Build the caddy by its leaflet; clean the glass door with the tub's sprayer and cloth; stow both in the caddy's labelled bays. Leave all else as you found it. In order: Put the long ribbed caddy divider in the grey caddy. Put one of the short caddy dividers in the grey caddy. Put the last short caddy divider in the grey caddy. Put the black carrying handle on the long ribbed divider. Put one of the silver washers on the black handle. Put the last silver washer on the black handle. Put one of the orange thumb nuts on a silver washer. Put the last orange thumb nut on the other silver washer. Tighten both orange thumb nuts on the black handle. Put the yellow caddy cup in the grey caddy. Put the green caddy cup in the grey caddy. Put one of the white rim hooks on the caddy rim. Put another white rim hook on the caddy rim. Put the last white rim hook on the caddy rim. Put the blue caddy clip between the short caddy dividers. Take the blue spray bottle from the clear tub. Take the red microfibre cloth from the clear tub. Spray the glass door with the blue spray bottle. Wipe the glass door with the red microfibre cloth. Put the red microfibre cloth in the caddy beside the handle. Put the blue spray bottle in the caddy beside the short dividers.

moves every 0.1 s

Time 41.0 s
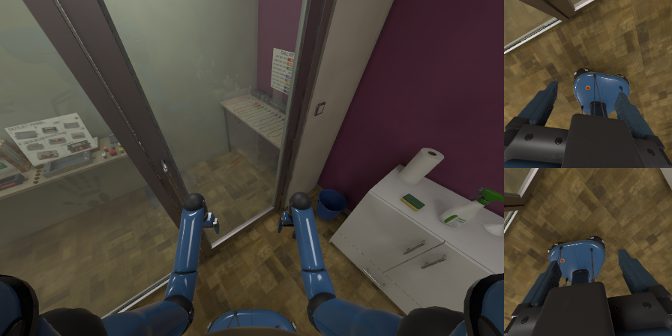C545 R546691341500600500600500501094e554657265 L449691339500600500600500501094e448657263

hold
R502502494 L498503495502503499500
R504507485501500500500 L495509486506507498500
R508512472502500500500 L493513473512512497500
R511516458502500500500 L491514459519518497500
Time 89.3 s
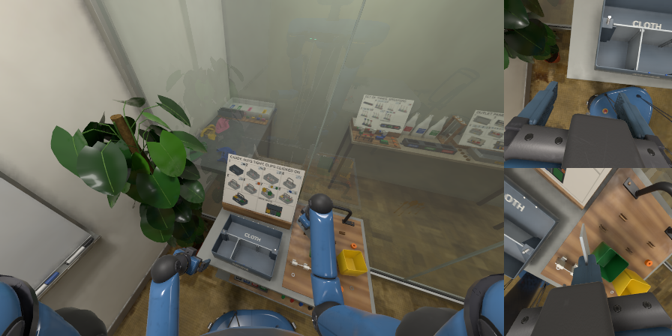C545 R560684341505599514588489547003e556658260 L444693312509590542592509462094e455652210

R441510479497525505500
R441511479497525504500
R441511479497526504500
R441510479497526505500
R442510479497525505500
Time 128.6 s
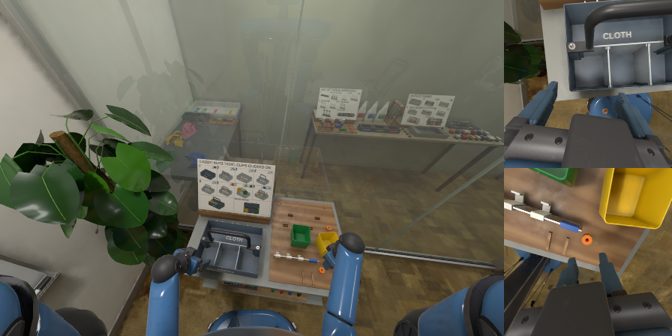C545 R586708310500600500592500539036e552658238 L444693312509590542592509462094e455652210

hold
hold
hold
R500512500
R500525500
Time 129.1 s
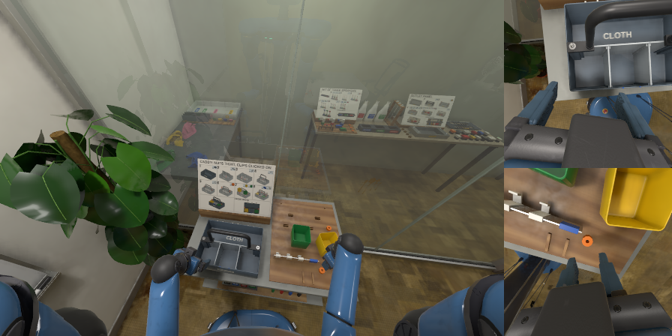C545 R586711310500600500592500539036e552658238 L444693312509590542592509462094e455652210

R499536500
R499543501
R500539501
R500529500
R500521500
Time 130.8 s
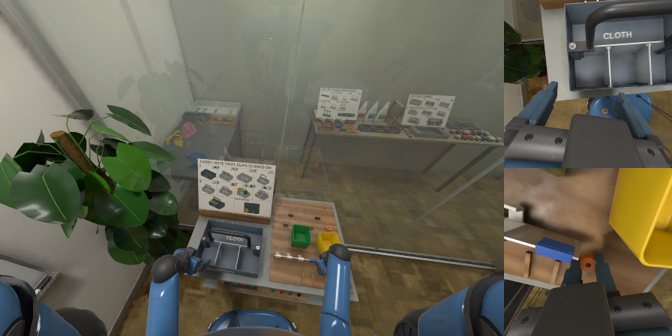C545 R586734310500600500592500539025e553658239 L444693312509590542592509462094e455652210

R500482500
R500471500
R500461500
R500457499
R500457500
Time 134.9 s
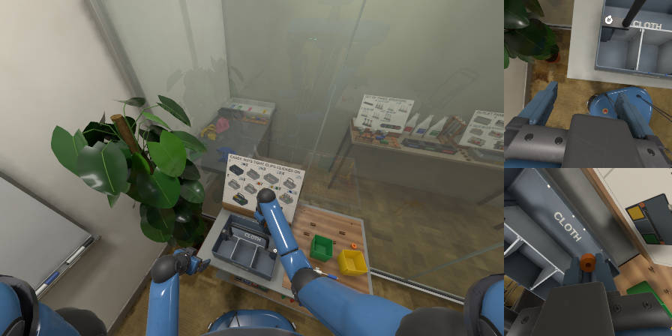C545 R513702355501600500574500568025e543651279 L444693312509590542592509462094e455652210

R449499532500493501500
R448499529500494501500
R445499518501494501500
R443498505501494501500
R446497487501494500500
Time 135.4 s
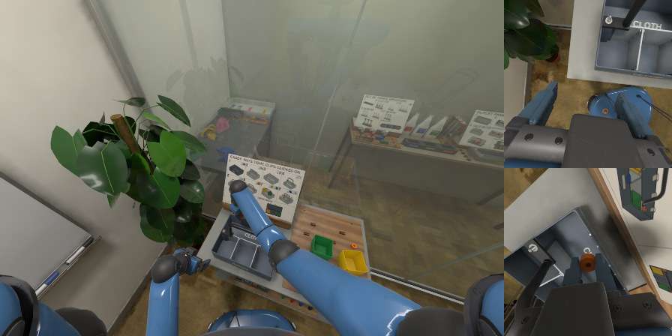C545 R483702363500600500565500576025e527638295 L444693312509590542592509462094e455652209

R451497473500495500500
R459498469500496501500
R467498473
R478503480500499500500
R487508488500499500500
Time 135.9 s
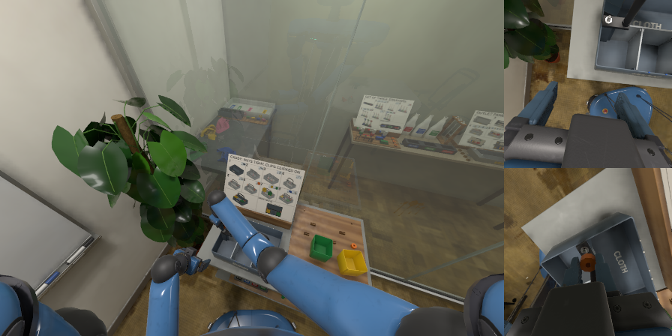C545 R465702350501600500561499579025e518637290 L444693312509590542592509462094e455652210

R494512495
R498514499
R500509500
hold
hold
hold
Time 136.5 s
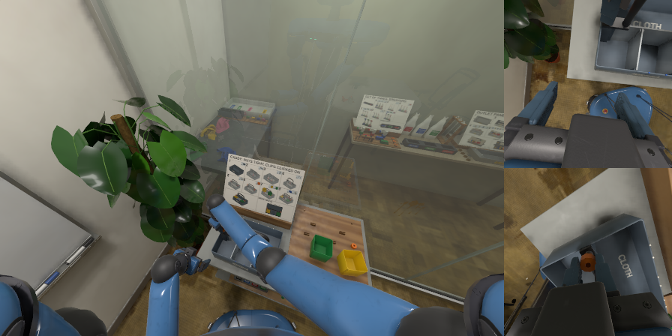C545 R464707349500600500561500579025e517637290 L444693312509590542592509462094e455652210

hold
R501500500
hold
R501501500
R501502500
R501504500
R500505500
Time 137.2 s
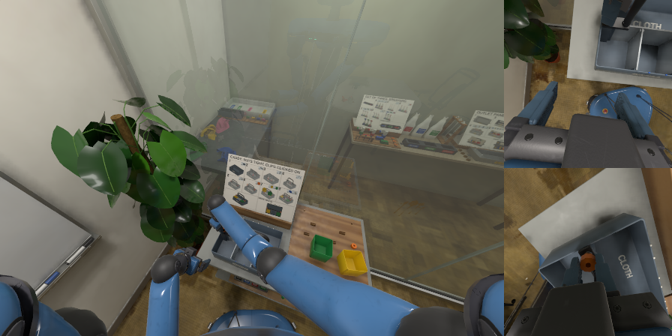C545 R465708349500600500561500579025e517637290 L444693312509590542592509462094e455652210

R500505500
R500505499
hold
hold
hold
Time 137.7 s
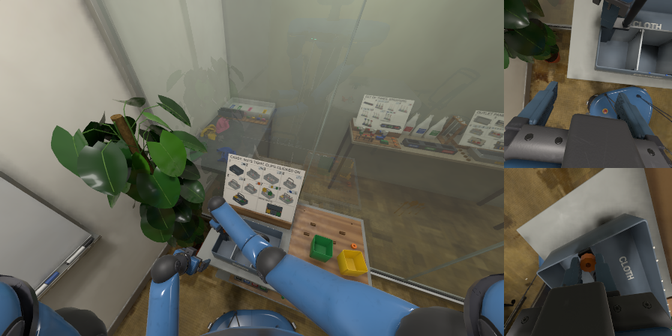C545 R465710349500600500561500579025e517637290 L444693312509590542592508462094e455652210

R500499500500500500511
hold
hold
hold
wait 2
R500498500
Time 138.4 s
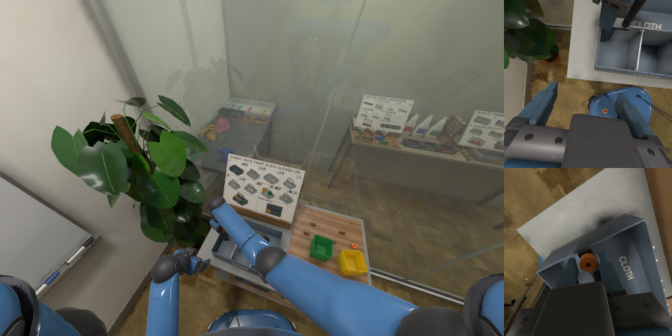C545 R465710349500600500561500579036e517637290 L444693312509590542592509462094e455652210

R500490500
R501481500
R504480503
R509482508499501500500
R520483518499504500500
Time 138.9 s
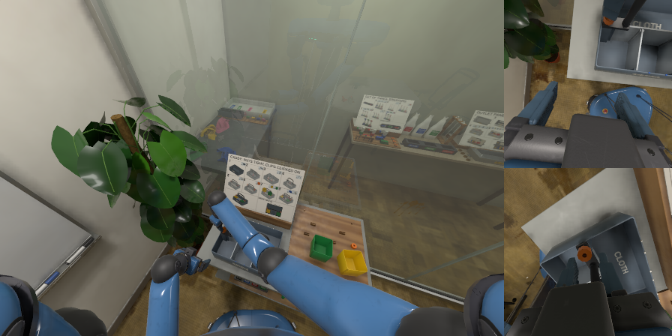C545 R467701351500600500561500579036e518638290 L444693312509590542592509462094e455652210

R530483528500506500500
R537481535500507500500
R542480537500508500500
R548483533500510500500
R553489525500511499500
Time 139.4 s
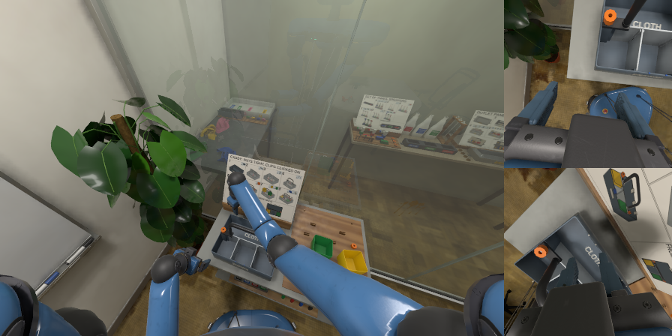C545 R487691369499600500572501569036e526635299 L444693312509590542592509462094e455652210

R556498511500511499500
R559506499500512500500
R559512490500512500500
R558515486500512499500
R557515485500512499500
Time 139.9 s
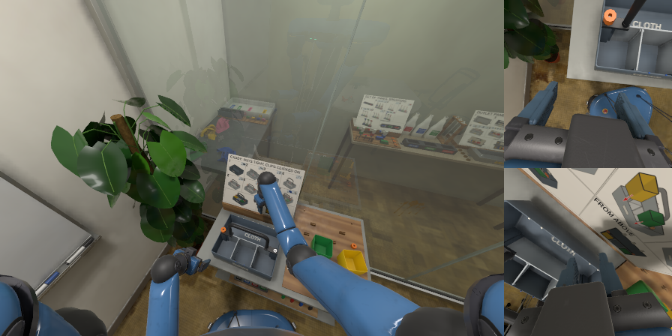C545 R519695369500600500586500551036e542644292 L444693312509590542592509462094e455652210

R557515485500512500500
R557516485500512500500
R558516485500512499500
R558515485500512499500
R557515485500512499500
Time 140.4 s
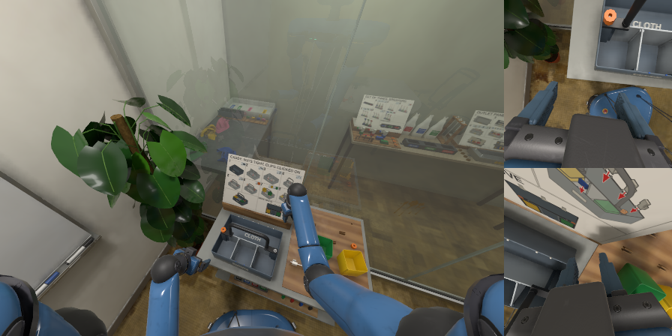C545 R551703361500600500595500530036e555652281 L444693312509590542592508462094e455652210

R557515485500512499500
R558515486500512500500
R557515486500512500500
R557515485500512499500
R557515485500512499500
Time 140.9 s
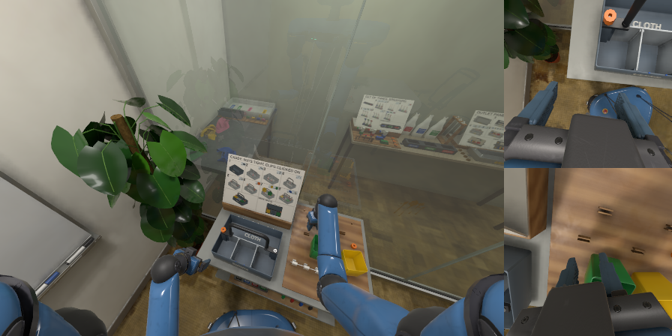C545 R583712353499600500600501507036e563653275 L444693312509590542592509462094e455652210

R558515485500512499500
R558515485500512499500
R557515486500512499500
R558514486500512500500
R557514486500512500500
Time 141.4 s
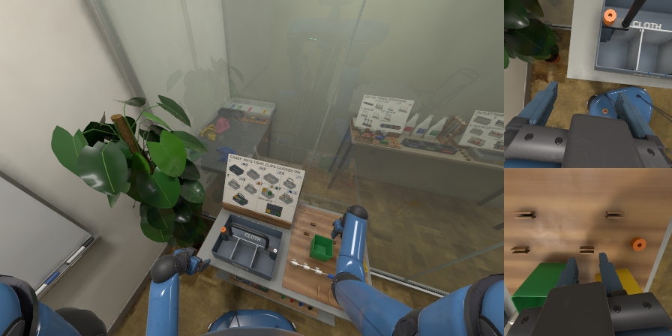C545 R615721345499600500599501484036e575651277 L444693312509590542592509462094e455652210

R552513487500511499500
R544511489500509499500
R532507493500507499500
R520504496500504499500
R509502498500502499500
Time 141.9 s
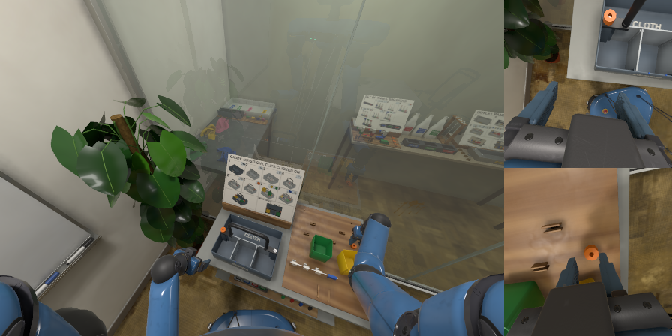C545 R636726340500600500595500469036e586646281 L444693312509590542592509462094e455652210

R503500499
hold
hold
hold
hold
R499508500
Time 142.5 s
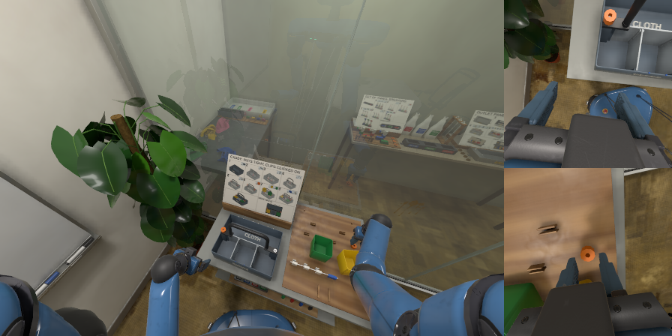C545 R637726339500600500595500468036e586646281 L444693312509590542592509462094e455652210

R499515500
R500517500
R500514501500500500500
R500508500
R500502500
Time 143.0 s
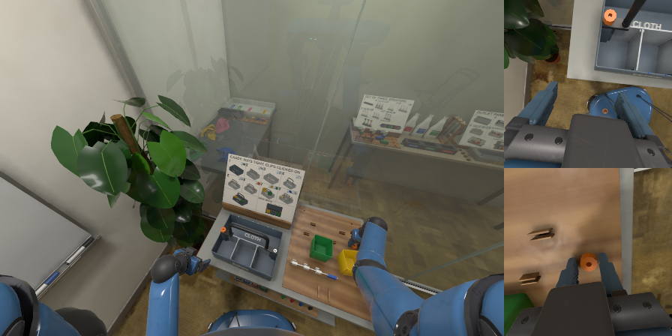C545 R637734339500600500595500469036e589643284 L444693312509590542592509462094e455652210

hold
hold
hold
R500500500500500500464
hold
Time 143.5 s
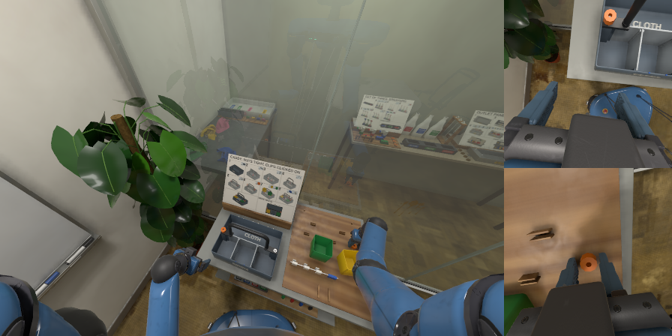C545 R637734339500600500595500469036e589643284 L444693312509590542592509462094e455652210

hold
hold
hold
hold
R500498500
R500490500
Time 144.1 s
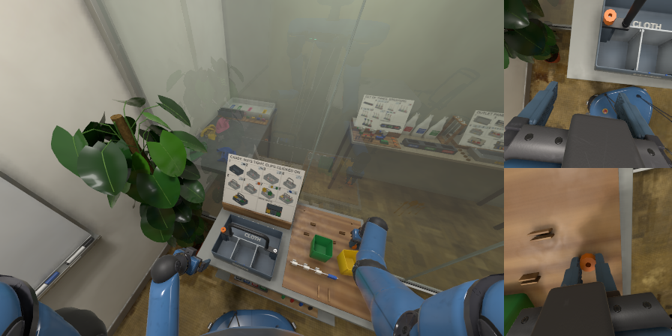C545 R637733339500600500595500469025e589644284 L444693312509590542592509462094e455652210

R498482500
R491480501500504500500
R482480502500509500500
R468476504500516500500
R455471507499522501500
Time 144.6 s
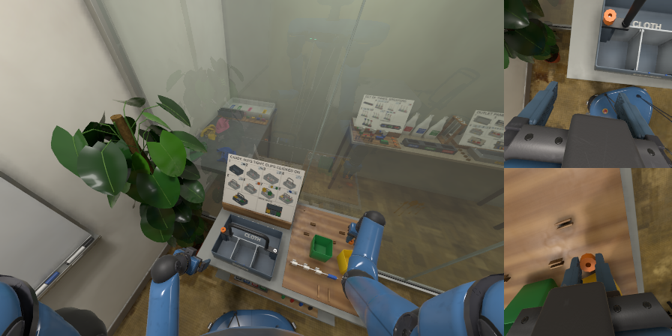C545 R626721341501600500588500452025e580649278 L444693312509590542592509462094e455652210

R448468507499525501500
R446468506500526500500
R444473502500528500500
R441479498500529501500
R439485492500530501500
